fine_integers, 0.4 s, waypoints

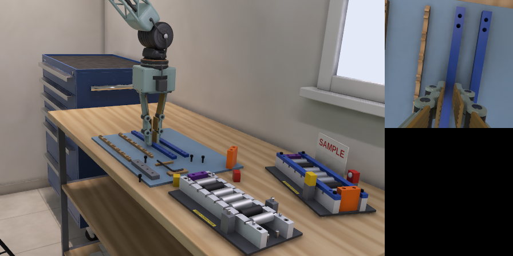R 1016 138 36, 0 0 -100, 100 0 0, 15. Base. Camera 421 -951 429, 55 79 -27, 83 -56 6
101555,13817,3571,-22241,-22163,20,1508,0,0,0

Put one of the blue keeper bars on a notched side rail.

101408,10290,7072,-22245,-22163,10,694,5,8,-1
